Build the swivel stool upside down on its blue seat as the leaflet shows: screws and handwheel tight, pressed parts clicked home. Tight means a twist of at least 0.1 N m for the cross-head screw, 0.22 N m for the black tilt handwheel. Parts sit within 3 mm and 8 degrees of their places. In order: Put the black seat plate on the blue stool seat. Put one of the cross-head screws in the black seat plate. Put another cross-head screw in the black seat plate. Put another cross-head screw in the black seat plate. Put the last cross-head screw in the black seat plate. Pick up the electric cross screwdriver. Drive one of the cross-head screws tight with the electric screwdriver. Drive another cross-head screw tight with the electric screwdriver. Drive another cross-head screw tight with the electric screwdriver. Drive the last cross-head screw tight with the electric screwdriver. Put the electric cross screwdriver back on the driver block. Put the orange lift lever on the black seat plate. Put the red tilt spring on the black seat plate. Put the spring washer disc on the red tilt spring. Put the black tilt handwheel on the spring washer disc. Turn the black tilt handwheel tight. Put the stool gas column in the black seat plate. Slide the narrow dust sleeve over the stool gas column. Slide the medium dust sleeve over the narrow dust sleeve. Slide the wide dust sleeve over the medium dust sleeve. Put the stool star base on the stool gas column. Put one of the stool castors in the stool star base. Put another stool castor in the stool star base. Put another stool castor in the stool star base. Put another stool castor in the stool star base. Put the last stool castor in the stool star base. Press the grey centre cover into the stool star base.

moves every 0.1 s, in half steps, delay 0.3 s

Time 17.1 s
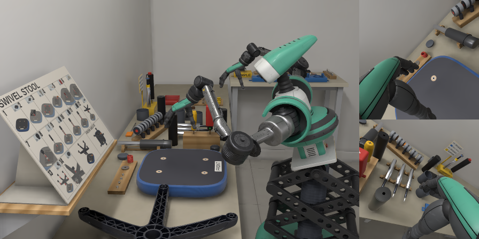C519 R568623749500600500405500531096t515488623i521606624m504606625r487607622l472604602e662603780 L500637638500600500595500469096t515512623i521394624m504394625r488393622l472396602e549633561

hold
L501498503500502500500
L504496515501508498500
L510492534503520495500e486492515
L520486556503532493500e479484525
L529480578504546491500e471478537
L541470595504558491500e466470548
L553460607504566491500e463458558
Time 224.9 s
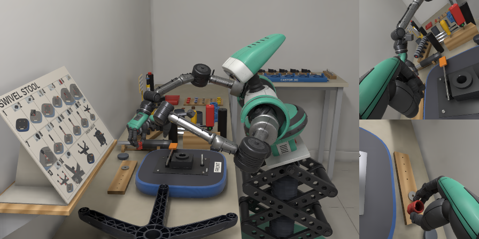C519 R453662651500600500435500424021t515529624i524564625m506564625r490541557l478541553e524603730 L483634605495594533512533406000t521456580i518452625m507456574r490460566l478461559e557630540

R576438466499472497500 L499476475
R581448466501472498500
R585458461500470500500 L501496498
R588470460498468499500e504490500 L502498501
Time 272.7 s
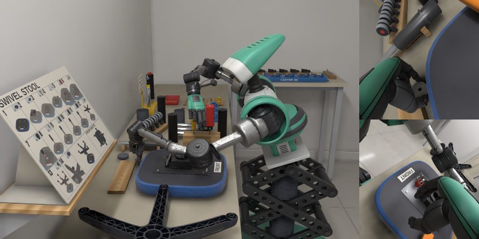C519 R521645659501600502517502401040t515519625i524574625m506575626r490540566l478539560e539601761 L449688661488599498497497400017t515476624i515432626m506456565r491460559l479460553e517650588

L498498499504500500500t500503500i500498500
L498498499t500503500i500497500
L498498499m500500502r500500501l500500501
Lm500500505r500500502l500500503
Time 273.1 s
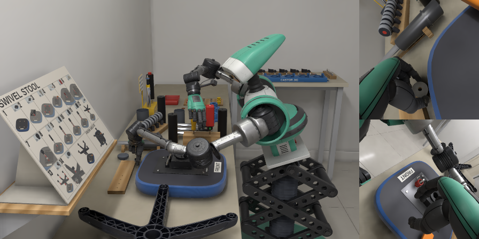C519 R521645659501600502517502401040t515519625i524574625m506575626r490540566l478539560e539601761 L449687661488599501496500400020t515478625i515429626m506456566r491461559l479461554e517649588

Lm500500506
Lm500500505r500500502l500500503
Lt500496500i500504500m500500504r499499505l501500503
Lt500494500i500506500
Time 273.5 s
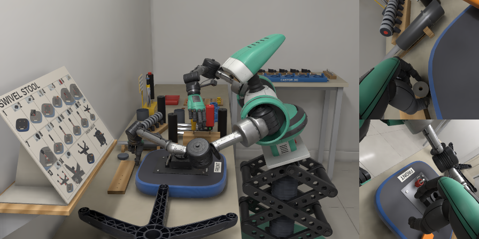C519 R521645659501600502517502401040t515519625i524574625m506575626r490540566l478539560e539601761 L448687661488599501497501400024t515480624i515427626m506456569r491461561l478461556e517649588

Li500506500
Lt500498500l500500501
Lt500496499i500506499m500500499
Lt501491498i501510497m500500497r500500497l500500498
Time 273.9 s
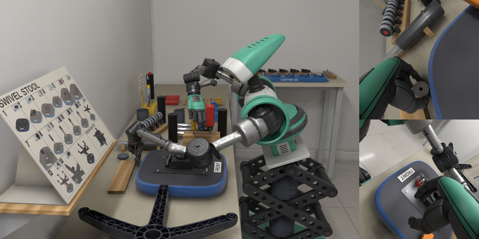C519 R521645659501600502517502401040t515519625i524574625m506575626r490540566l478539560e539601761 L448687661488599501497501400019t515477625i515430626m506457574r490460565l479461559e517649588

Lt501489498i501511497
Lt501488497i502512497m500500497l501500497
Lt501487497m500500497r500500497l501499497
Lm500500497
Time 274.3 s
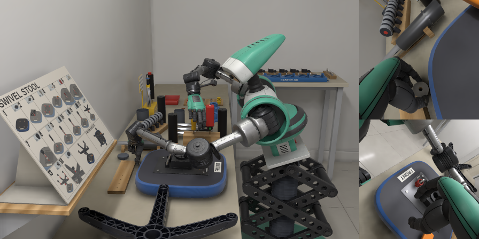C519 R521645659501600502517502401040t515519625i524574625m506575626r490540566l478539560e539601761 L448687661488599501497501400017t515477624i515432625m507456573r490460565l479461559e517649588

Lm500500497r500500497l501500498
Li501512497m500500497r500500497l500500498
Lm500500497l500500498
L500498500m500500497r500499497l500500498
L500494500m500500497l500499498
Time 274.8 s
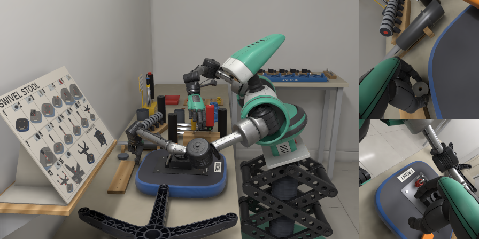C519 R521645659501600502517502401040t515519625i524574625m506575626r490540566l478539560e539601761 L448687661488599501497501400016t515476624i516432625m507456569r490460561l479460555e517649588

L500486500
L500480500
L497478501m500499499r500499499l500499499
L496476500
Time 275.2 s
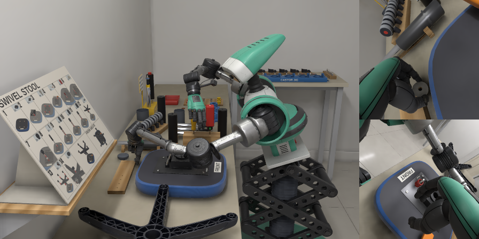C519 R521645659501600502517502401040t515519625i524574625m506575626r490540566l478539560e539601761 L448687661488599501497501400016t515476624i515432625m507456565r490459558l479460553e517649588

L496476500
L497484501r500499499
hold
hold
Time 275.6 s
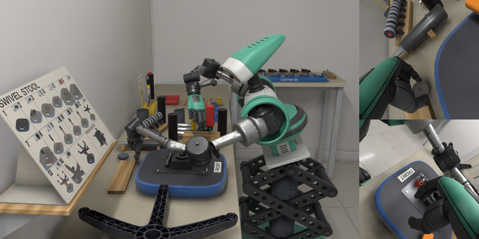C519 R521645659501600502517502401040t515519625i524574625m506575626r490540566l478539560e539601761 L447683661488599501497501400017t515476624i515432625m507456563r490458557l478458551e516648588

hold
L500486500503500499500
L503472499
L514454494503502495500
L530444488505504489500
